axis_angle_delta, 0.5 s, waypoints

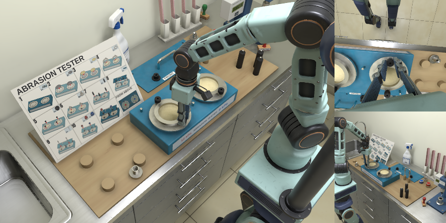R 365 132 140, -1 0 -100, -35 94 0, 24. Base. Camera -91 670 1002, 46 -46 -76, -70 -72 1

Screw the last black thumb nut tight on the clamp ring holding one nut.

position: 0.1 -0.1 0.0; rotation: 0.00 0.00 -1.00 0.6; gripper: 4.0
base: 0.0 0.0 0.0
